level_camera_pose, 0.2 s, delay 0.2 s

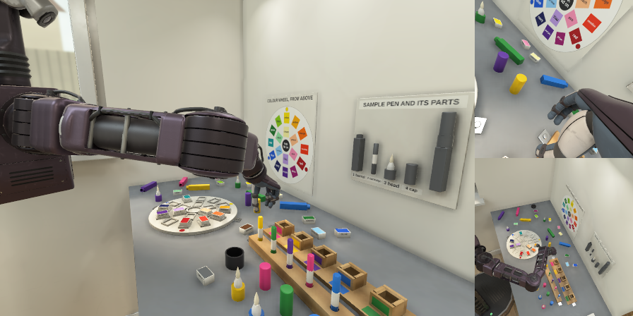R 73 278 670, -4 100 6, 76 -1 65, 36, tips 13 15 105, 20 63 105, 5 64 106, -8 34 55, -18 32 50. Base. Camera 349, 0 19 98, 100 1 0
R518569418496600506576499565036t500500500i500500500m500500500r500500500l500500500 B500500500

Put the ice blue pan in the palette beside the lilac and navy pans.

R542570410494599513589499546037l501500499
